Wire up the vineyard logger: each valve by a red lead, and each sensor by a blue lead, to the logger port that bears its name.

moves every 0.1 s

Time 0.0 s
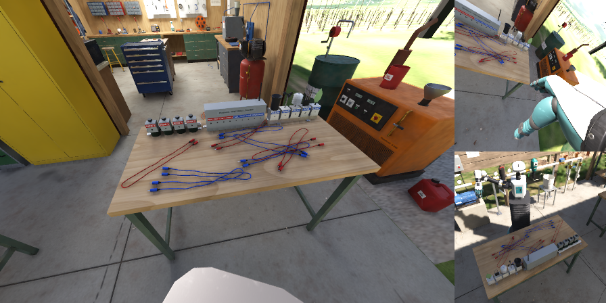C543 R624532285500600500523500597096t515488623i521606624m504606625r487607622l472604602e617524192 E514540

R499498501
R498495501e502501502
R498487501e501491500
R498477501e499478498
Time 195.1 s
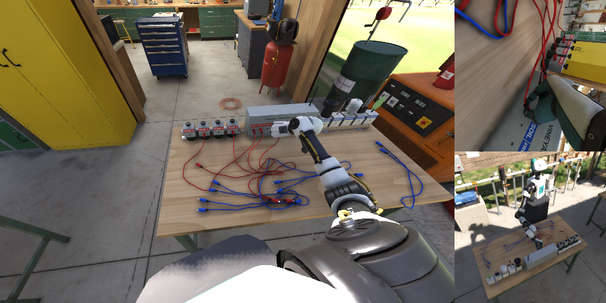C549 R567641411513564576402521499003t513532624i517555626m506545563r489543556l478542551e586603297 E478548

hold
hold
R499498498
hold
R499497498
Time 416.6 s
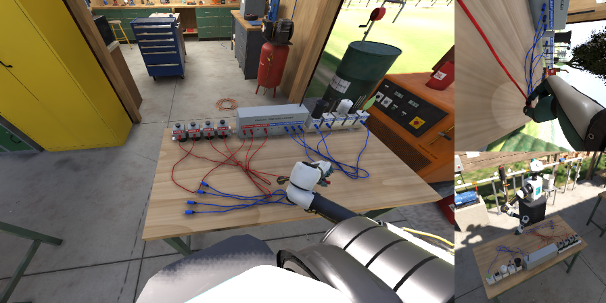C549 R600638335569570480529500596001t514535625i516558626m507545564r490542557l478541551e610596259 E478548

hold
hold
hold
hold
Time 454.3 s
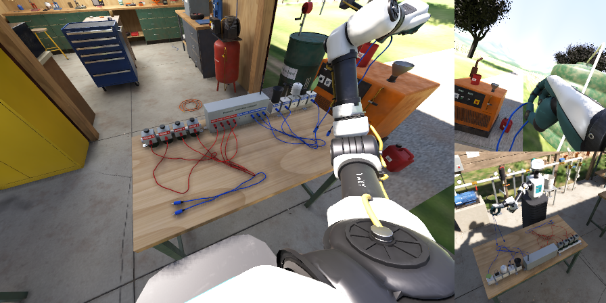C549 R625529398553567552570431517000t517540607i519553608m507545563r490543556l478542551e583577318 E478548

hold
hold
hold
hold
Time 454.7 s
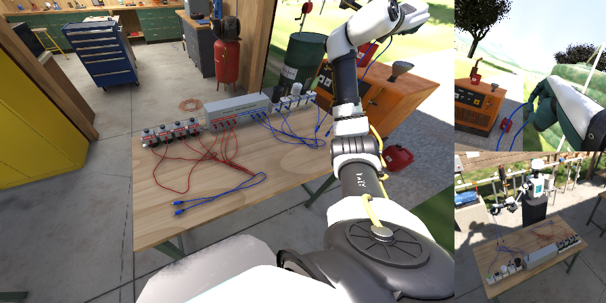C549 R625529399553567552570431517000t517540607i519553608m507545563r490543556l478542551e583577318 E478548

hold
hold
hold
hold
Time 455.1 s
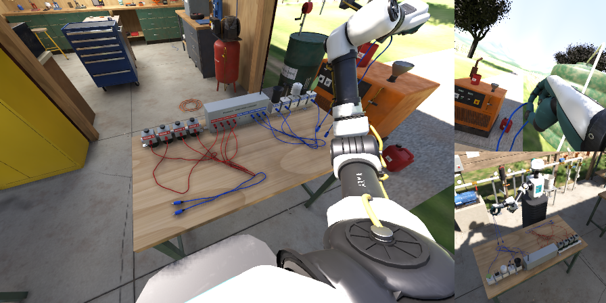C549 R625529399553567552570431517000t517540607i519553608m507545563r490543556l478542551e583577318 E478548

hold
hold
hold
hold
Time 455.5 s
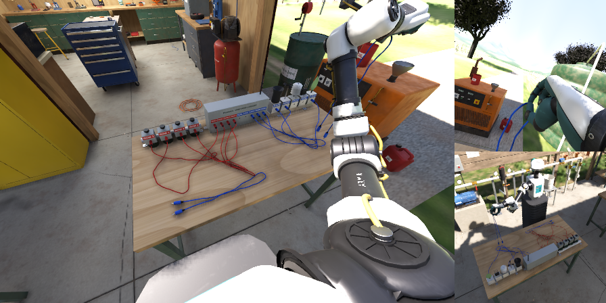C549 R625529399553567552570431517000t517540607i519553608m507545563r490543556l478542551e583577318 E478548

hold
hold
hold
hold
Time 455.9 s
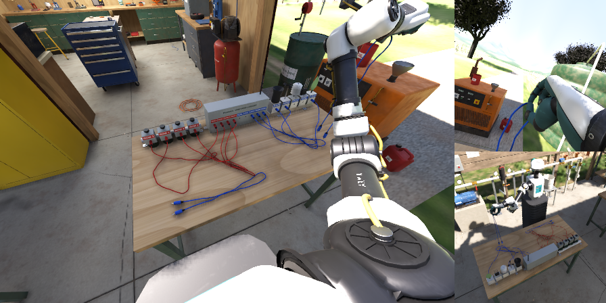C549 R625529399553567552570431517000t517540607i519553608m507545563r490543556l478542551e583577318 E478548

hold
hold
hold
hold
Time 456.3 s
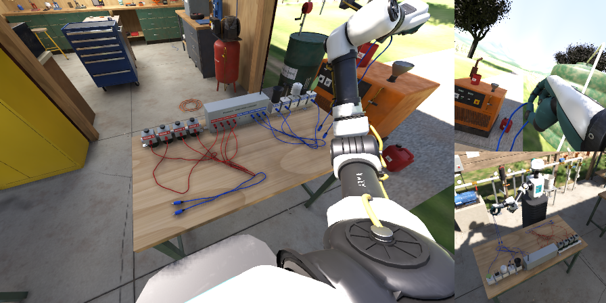C549 R625529399553567552570431517000t517540607i519553608m507545563r490543556l478542551e583577318 E478548

hold
hold
hold
hold
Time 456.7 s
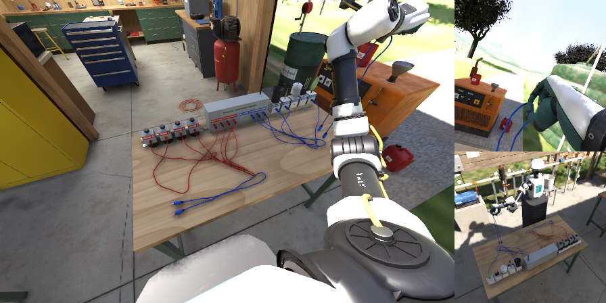C549 R625529399553567552570431517000t517540607i519553608m507545563r490543556l478542551e583577318 E478548

hold
hold
hold
hold
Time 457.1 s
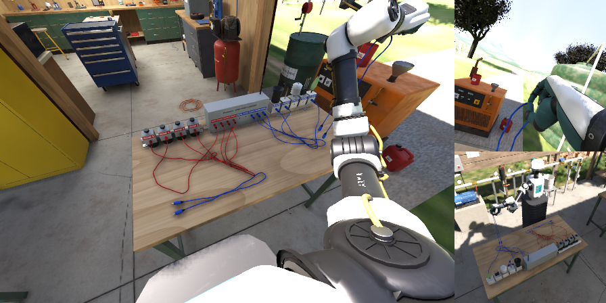C549 R625529399553567552570431517000t517540607i519553608m507545563r490543556l478542551e583577318 E478548

hold
R489498500502498502500
R477499503504496504500
R462500505507494507500
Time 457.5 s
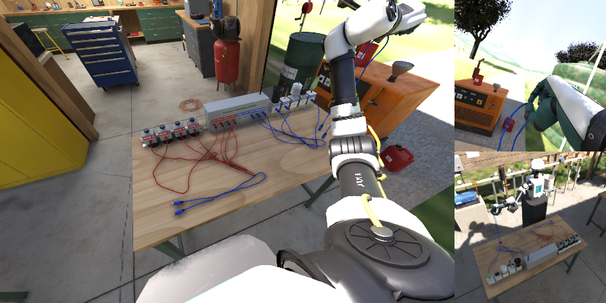C549 R621530399551566555571432517000t517540607i519553608m507545563r490543556l478542551e582577319 E478548

R454501507509492508500
R449502508511490509500
R448502510512489510500
R448502509512488512500
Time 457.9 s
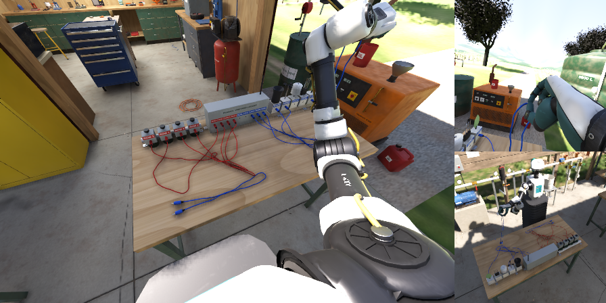C549 R603531403535563569577438517000t517540607i519553608m507545563r490543556l478542551e573582321 E478548

R448501509512488512500
R447502509511487513500
R448502509511487513500
R448502509510486514500
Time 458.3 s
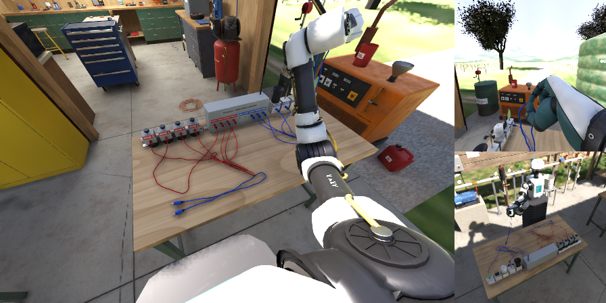C549 R585532407516558580582448521000t517540607i519553608m507545563r490543556l478542551e563587323 E478548

R448502509509486514500
R447502509508486514500
R448502508507486513500
R450506503506487512500
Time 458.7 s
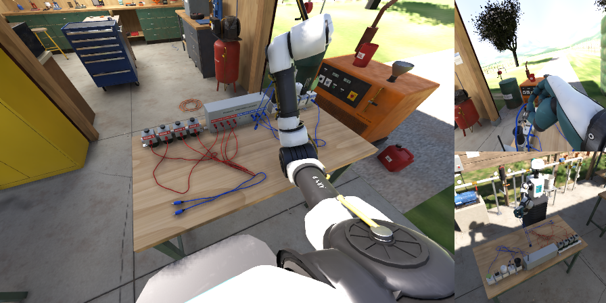C549 R561533412488547587586462533000t517540607i519553608m507545563r490543556l478542551e552591323 E478548

R456512496504489509500
R475522481502494503500
R496529468501499497500
R512534459500503492500
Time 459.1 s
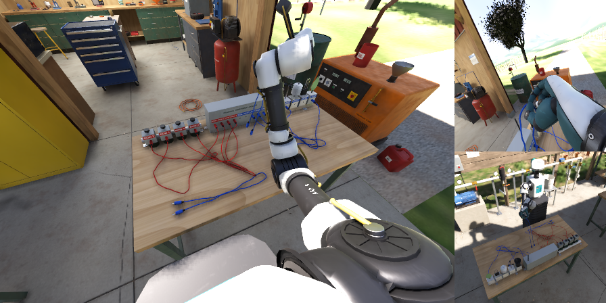C549 R551541406477543587585465539000t517540607i519553608m507545563r490543556l478542551e550600317 E478548

R516534458499505491500
R516534458497506490500
R515534459496507490500
R515534459496509491500
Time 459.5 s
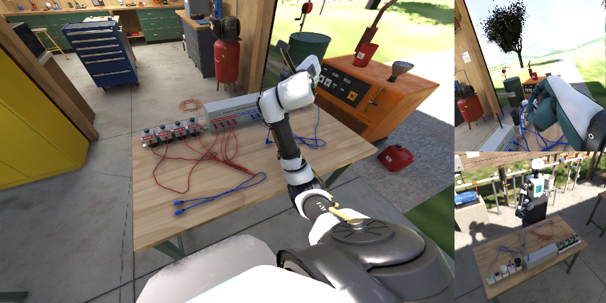C549 R557555391489547588583456534000t517540607i519553608m507545563r490543556l478542551e563611304 E478548

R515535459496510492500
R516535460495511492500
R518536462495512493500
R520536466496514493500
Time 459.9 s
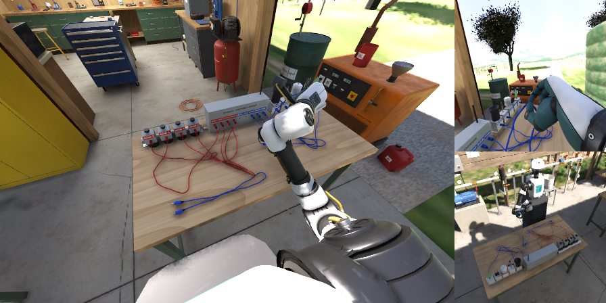C549 R564569376506552585582449525000t517540607i519553608m507545563r490543556l478542551e574617288 E478548

R522538470496515492500
R524539475495516490500
R526541480494515488500
R529541486492514486500
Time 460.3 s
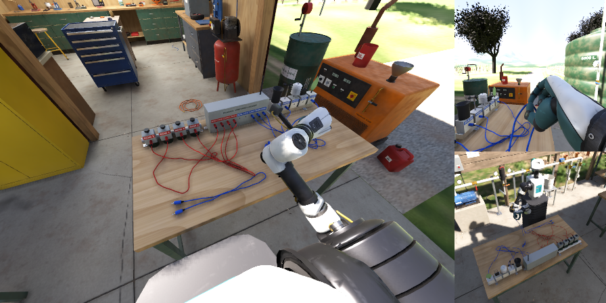C549 R575584366529554579579440512000t517540607i519553608m507545563r490543556l478542551e581620274 E478548

R530541492491511485500
R532541499490509486500
R532542505490508488500
R531541512490506492500
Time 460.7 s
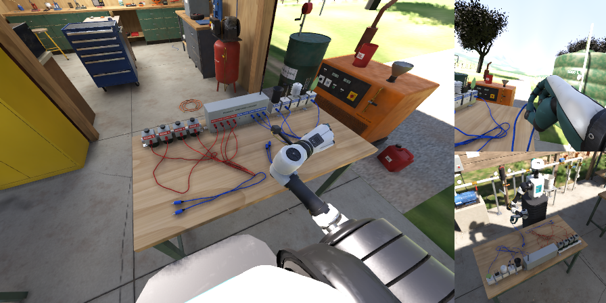C549 R586599364547556568569429510000t517540607i519553608m507545563r490543556l478542551e590616266 E478548

R528542518490505497500
R525542523491504503500
R521542527492504508500
R518542530494504512500
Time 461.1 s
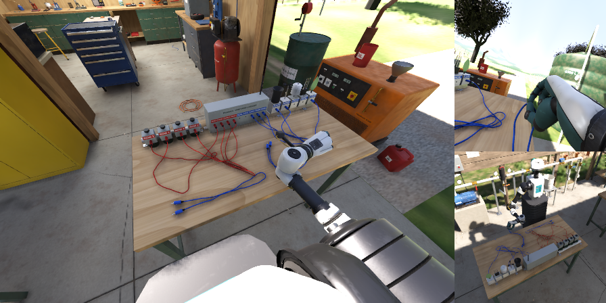C549 R599618372552564557570430515000t517540607i519553608m507545563r490543556l478542551e589616269 E478548

R514541531495505515500
R512540532496506517500
R510539532496506518500
R509539533497506518500
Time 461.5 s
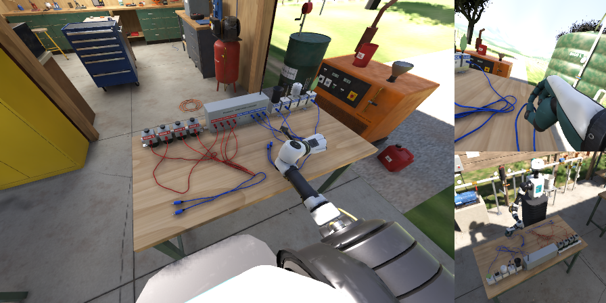C549 R604635384541577549584447513000t517540607i519553608m507545563r490543556l478542551e581618279 E478548

R509537534497507519500
R509533534498507520500
R509528533499507519500
R508523528501505517500
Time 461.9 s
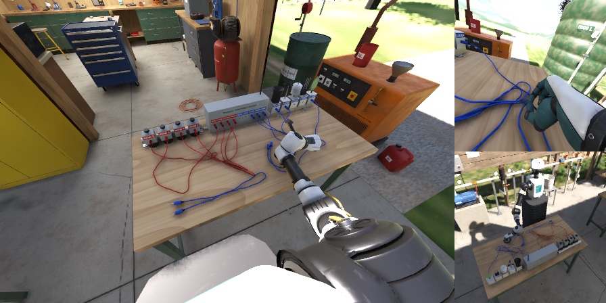C549 R607649397525587543595470506000t517540607i519553608m507545563r490543556l478542551e572615293 E478548

R506516522502504514500
R503507512502502508500
hold
R499498499
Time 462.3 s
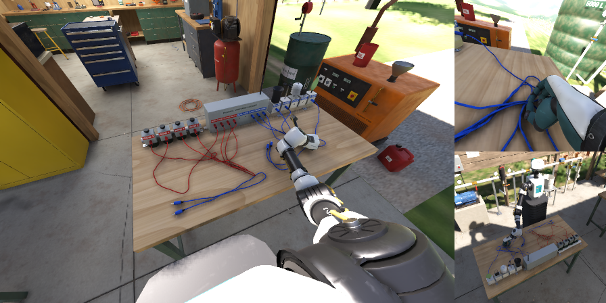C549 R608654403515589544598482502000t517540607i519553608m507545563r490543556l478542551e568612300 E478548

hold
hold
hold
hold
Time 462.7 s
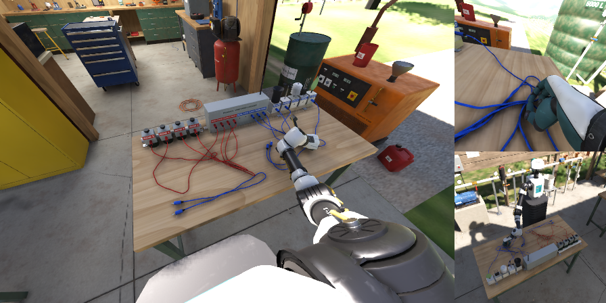C549 R608654403515589544598482502000t517540607i519553608m507545563r490543556l478542551e568612301 E478548

R500498500
hold
R500498500
hold
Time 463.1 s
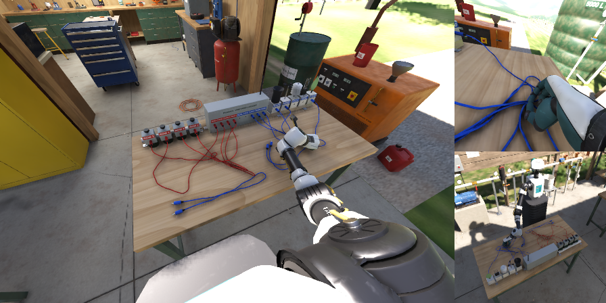C549 R609654403515589544598482503000t517540607i519553608m507545563r490543556l478542551e568612301 E478548

hold
hold
Rt501507495
R499496498t501502497i501498497m500500502r500499502l500499501
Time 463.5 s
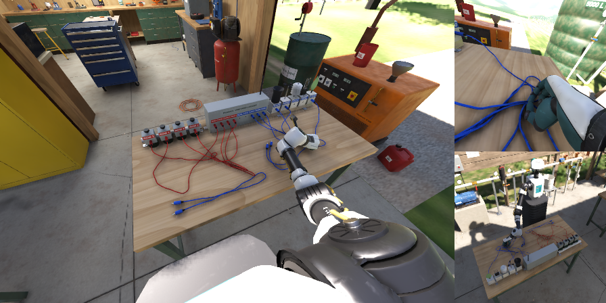C549 R609654403515589544598482503000t517539607i519553608m507545563r490543556l478542551e568612301 E478548

R499490496t500494500i499507499m500499508r500498507l500499503
R498481495t500490501i498512500m500499509r500498506l500499505
R497470492t500489502i498512500m500499508l501499504
R496465491i499507500m500499504r500500502
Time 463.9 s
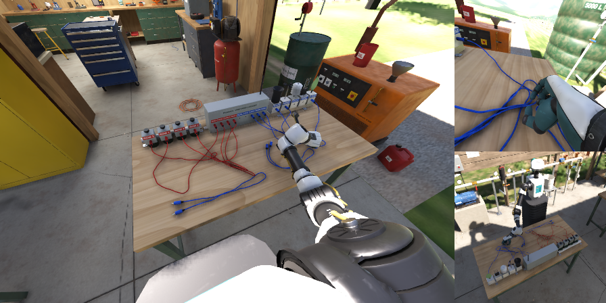C549 R608647401515589544598482502009t517530607i518564608m507544573r490540562l478540556e571612299 E478548

R498474493t500498499i500502500m500500502r500500502l500500502
R499487496r500500502l500500502
Rr500500502
Rr500500502l500500502
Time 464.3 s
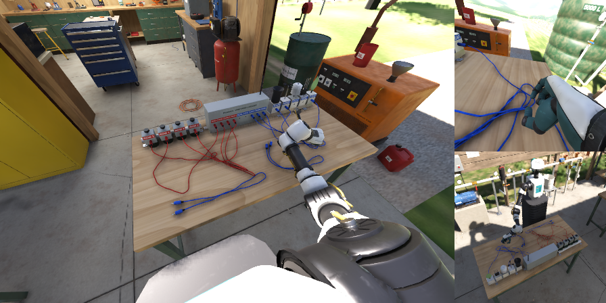C549 R608642400515589544598482503010t517529606i518565608m507544574r490540565l478540558e574611298 E478548

hold
R495498499499497500500
R486497498496491501500l501499501
R478497497492484500500
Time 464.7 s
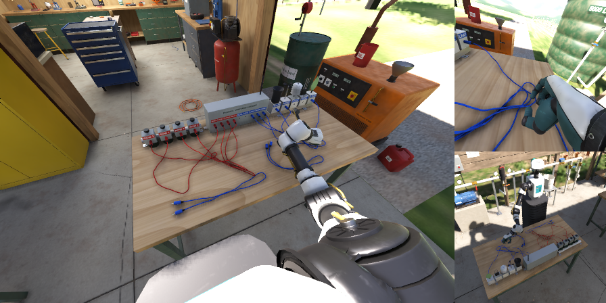C549 R605642400512590542598483510010t517529606i518565608m507544574r490540566l479539560e574612297 E478548

R472496496489477499500
R470496497487472498500
R470496497486470497500
R472496498486469495500
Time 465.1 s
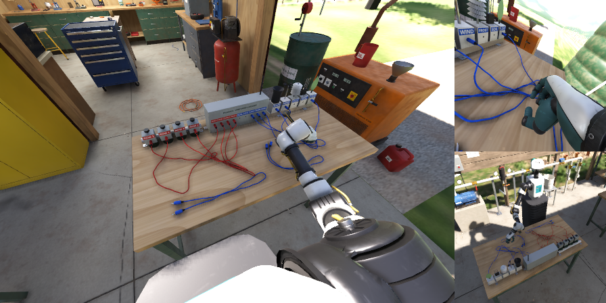C549 R593642399502596528587484547010t517529606i518565608m507544574r490540566l479539560e577613293 E478548

R473496498486468494500
R475496498487468492500
R476497498487468491500
R477497498489468489500
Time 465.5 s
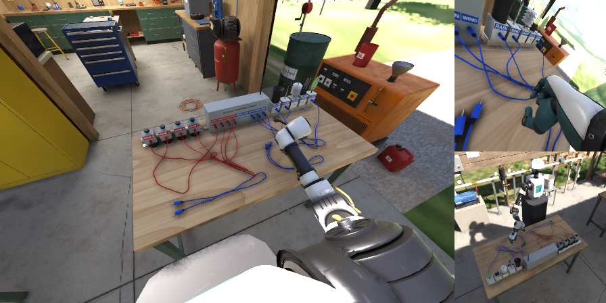C549 R584641397505599512558487580010t517529606i518565608m507544574r490540566l479539560e578612293 E478548

R477497498490468488500
R478498497492468487500
R478498497493468486500
R479498496495468486500
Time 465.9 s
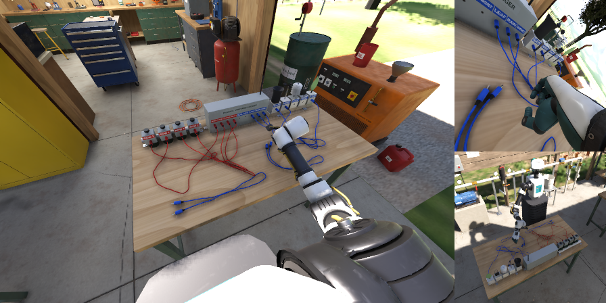C549 R577641397517598506523490597010t517529606i518565608m507544574r490540566l479539560e577613292 E478548

R479498496496468485500
R480498495498468484500
R480498496500468484500
R481499495501467484500
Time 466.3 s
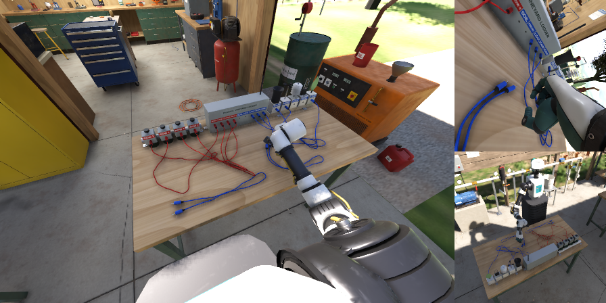C549 R570641395534593516474493596010t517529606i518565608m507544574r490540566l479539560e577615290 E478548

R482499495503467484500
R484500495505467485500
R485500495507467486500
R486501495508467487500
